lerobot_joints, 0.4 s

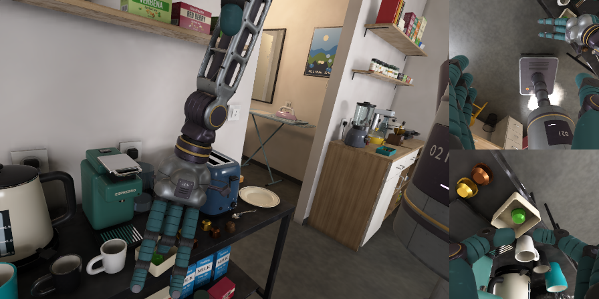R joints -10 81 -15 87 -41 3 -53, 730 -49 80, 21 8 -97, -21 98 4, 31, tips 0 -31 208, 37 161 209, 0 28 211, -37 158 212. L joints -15 25 -13 109 -20 50 106, 621 203 581, 0 0 -100, 0 -100 0, 202, tips 0 120 232, 37 -117 234, 0 -117 234, -37 -117 234. Torso joints 435. Camera 601 461 502, 1 -95 -30, -99 -5 13
{"right_j1.pos": -10.4, "right_j2.pos": 80.8, "right_j3.pos": -14.7, "right_j4.pos": 87.1, "right_j5.pos": -41.4, "right_j6.pos": 3.1, "right_j7.pos": -53.4, "right_grip.pos": 15, "right_thumb_x.pos": 0.0, "right_thumb_y.pos": -30.8, "right_thumb_z.pos": 207.8, "right_index_x.pos": 36.8, "right_index_y.pos": 161.2, "right_index_z.pos": 209.4, "right_middle_x.pos": 0.0, "right_middle_y.pos": 28.0, "right_middle_z.pos": 210.6, "right_ring_x.pos": -36.8, "right_ring_y.pos": 157.9, "right_ring_z.pos": 212.3, "left_j1.pos": -14.9, "left_j2.pos": 24.7, "left_j3.pos": -12.8, "left_j4.pos": 109.1, "left_j5.pos": -19.5, "left_j6.pos": 49.5, "left_j7.pos": 106.4, "left_grip.pos": 100, "left_thumb_x.pos": 0.0, "left_thumb_y.pos": 119.6, "left_thumb_z.pos": 231.8, "left_index_x.pos": 36.8, "left_index_y.pos": -116.9, "left_index_z.pos": 234.5, "left_middle_x.pos": 0.0, "left_middle_y.pos": -116.9, "left_middle_z.pos": 234.5, "left_ring_x.pos": -36.8, "left_ring_y.pos": -116.9, "left_ring_z.pos": 234.5, "t1.pos": 435.3}

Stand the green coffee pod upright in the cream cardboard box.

{"right_j1.pos": -18.1, "right_j2.pos": 74.7, "right_j3.pos": -16.9, "right_j4.pos": 96.5, "right_j5.pos": -39.3, "right_j6.pos": 2.2, "right_j7.pos": -49.9, "right_grip.pos": 23, "right_thumb_x.pos": 0.0, "right_thumb_y.pos": -38.5, "right_thumb_z.pos": 207.8, "right_index_x.pos": 36.9, "right_index_y.pos": 164.9, "right_index_z.pos": 205.9, "right_middle_x.pos": 0.0, "right_middle_y.pos": 35.5, "right_middle_z.pos": 210.6, "right_ring_x.pos": -36.9, "right_ring_y.pos": 163.3, "right_ring_z.pos": 206.8, "left_j1.pos": -15.0, "left_j2.pos": 24.7, "left_j3.pos": -12.8, "left_j4.pos": 109.1, "left_j5.pos": -19.6, "left_j6.pos": 49.4, "left_j7.pos": 106.4, "left_grip.pos": 100, "left_thumb_x.pos": 0.0, "left_thumb_y.pos": 119.6, "left_thumb_z.pos": 231.8, "left_index_x.pos": 36.8, "left_index_y.pos": -116.9, "left_index_z.pos": 234.5, "left_middle_x.pos": 0.0, "left_middle_y.pos": -116.9, "left_middle_z.pos": 234.5, "left_ring_x.pos": -36.8, "left_ring_y.pos": -116.9, "left_ring_z.pos": 234.5, "t1.pos": 435.3}
